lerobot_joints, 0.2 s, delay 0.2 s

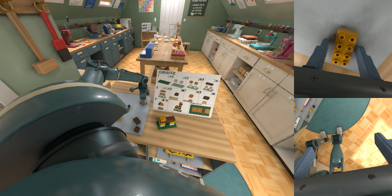R joints -24 133 30 118 -55 71 -137, 379 -263 316, 0 0 -100, 0 -100 0, 110. L joints 74 70 -103 72 94 -61 -39, 431 531 26, 0 0 -100, 65 76 0, 50. Torso joints 460. Base. Head 50 41. Camera 83 65 576, 48 58 -66, 77 -64 0
{"right_j1.pos": -24.4, "right_j2.pos": 133.4, "right_j3.pos": 30.1, "right_j4.pos": 118.0, "right_j5.pos": -55.3, "right_j6.pos": 71.5, "right_j7.pos": -137.1, "right_grip.pos": 100, "left_j1.pos": 73.6, "left_j2.pos": 70.4, "left_j3.pos": -102.8, "left_j4.pos": 71.5, "left_j5.pos": 94.0, "left_j6.pos": -61.3, "left_j7.pos": -39.5, "left_grip.pos": 46, "t1.pos": 459.8, "forward.pos": 0.0, "left.pos": 0.0, "turn_left.pos": 0.0, "pan.pos": 50.5, "tilt.pos": 41.3}

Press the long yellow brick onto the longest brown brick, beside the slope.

{"right_j1.pos": -24.4, "right_j2.pos": 133.4, "right_j3.pos": 30.1, "right_j4.pos": 118.0, "right_j5.pos": -55.3, "right_j6.pos": 71.5, "right_j7.pos": -137.1, "right_grip.pos": 100, "left_j1.pos": 73.6, "left_j2.pos": 70.4, "left_j3.pos": -102.8, "left_j4.pos": 71.5, "left_j5.pos": 94.0, "left_j6.pos": -61.3, "left_j7.pos": -39.5, "left_grip.pos": 0, "t1.pos": 459.8, "forward.pos": 0.1, "left.pos": 0.0, "turn_left.pos": 0.0, "pan.pos": 50.3, "tilt.pos": 41.3}
